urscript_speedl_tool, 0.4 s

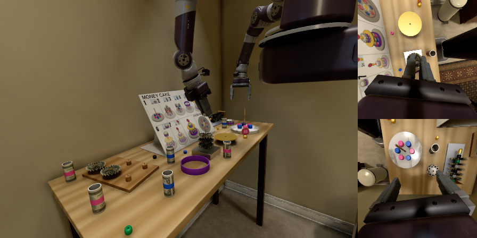R 387 111 1027, -13 97 -20, -85 -1 52, 94. L 103 115 634, 38 90 22, 51 -1 -86, 15. Base. Camera 1097, -1 21 98, 100 7 0

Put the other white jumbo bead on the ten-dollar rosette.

speedl(in_tool([0.000, 0.000, 0.000, 0.00, 0.00, 0.00]), a=5) # right
rq_move(0) # right
speedl(in_tool([-0.010, -0.001, 0.019, 0.00, 0.00, 0.00]), a=5) # left
rq_move(225) # left
set_base([0.000, 0.000, 0.000])
